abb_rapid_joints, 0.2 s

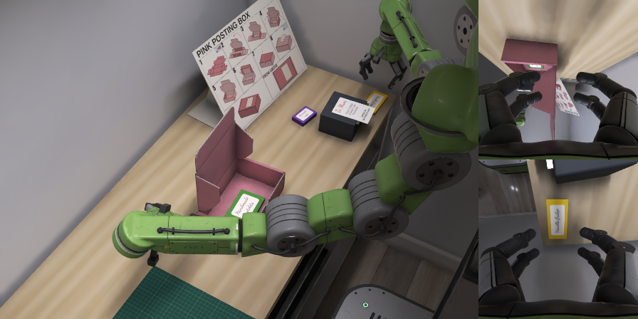R joints 48 -18 75 40 41 -120 -5, 357 -507 101, 0 0 -100, 100 -4 0, 66, tips 18 -41 144, 18 41 143, -18 41 143, -18 -41 143. L joints 31 22 34 37 94 -134 -143, 567 295 151, 13 -70 -71, 98 18 1, 50, tips 18 33 132, 18 -33 132, -18 -33 132, -18 33 132. Torso joints 787. Base. Camera 13 943 1287, 34 -58 -74, -86 -51 0
T_ROB_R: MoveAbsJ [48.3,-18.4,75.1,40.4,40.8,-119.9,-5.0], vmax, fine, tool0;
T_ROB_R: g_MoveTo 66.1;
T_ROB_R: Set_thumb [18.3,-41.2,143.6];
T_ROB_R: Set_index [18.4,40.9,143.2];
T_ROB_R: Set_middle [-18.4,41.1,143.4];
T_ROB_R: Set_ring [-18.4,-41.1,143.4];
T_ROB_L: MoveAbsJ [31.1,21.5,34.3,36.6,93.7,-134.4,-143.4], vmax, fine, tool0;
T_ROB_L: g_MoveTo 49.8;
T_ROB_L: Set_thumb [18.4,32.8,131.8];
T_ROB_L: Set_index [18.4,-33.0,131.6];
T_ROB_L: Set_middle [-18.4,-33.2,132.3];
T_ROB_L: Set_ring [-18.4,33.0,131.7];
Set_torso [787.3];
Set_base [0.0,0.0,0.0];

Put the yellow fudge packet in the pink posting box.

T_ROB_R: MoveAbsJ [47.6,-18.0,69.9,40.8,37.3,-113.5,-7.1], vmax, fine, tool0;
T_ROB_R: g_MoveTo 66.5;
T_ROB_R: Set_thumb [18.3,-41.4,143.6];
T_ROB_R: Set_index [18.4,41.3,143.3];
T_ROB_R: Set_middle [-18.4,41.3,143.4];
T_ROB_R: Set_ring [-18.4,-41.3,143.4];
T_ROB_L: g_MoveTo 50.0;
T_ROB_L: Set_thumb [18.4,32.5,131.4];
T_ROB_L: Set_index [18.4,-32.8,131.2];
T_ROB_L: Set_middle [-18.4,-33.6,133.0];
T_ROB_L: Set_ring [-18.4,33.3,131.8];
